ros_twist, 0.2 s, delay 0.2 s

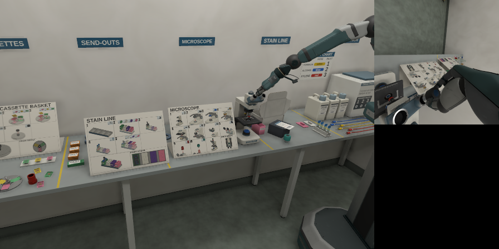R 689 -189 376, 26 -66 -71, 76 59 -28, 13, tips 15 27 124, 16 66 126, 6 45 64. Base. Camera 1105 1143 796, 0 -90 -43, -100 -1 3

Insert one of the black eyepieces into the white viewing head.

twist: {linear: {x: 0.008, y: -0.016, z: -0.019}, angular: {x: 0.01, y: -0.05, z: -0.04}}
gripper: {position: 0.000}
thumb: {thumb_x: 0.000, thumb_y: 0.000, thumb_z: 0.000}
index: {index_x: 0.000, index_y: 0.000, index_z: 0.000}
middle: {middle_x: 0.000, middle_y: 0.000, middle_z: 0.000}
cmd_vel: {linear: {x: 0.000, y: 0.000}, angular: {z: 0.00}}
